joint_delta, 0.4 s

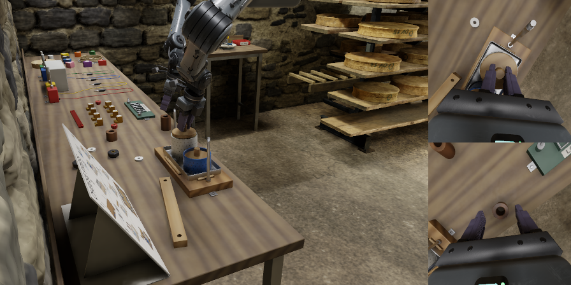R joints 46 58 -107 110 -23 -51 -49, 316 -290 118, 30 -8 -95, -27 -96 0, 66. L joints 56 35 -116 113 -25 -44 -96, 283 58 152, 21 -30 -93, -83 -56 0, 21. Torso joints 732. Base. Camera 458 1302 653, -21 -89 -41, -98 22 1

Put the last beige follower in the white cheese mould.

L483489487462543513468479 B500500500
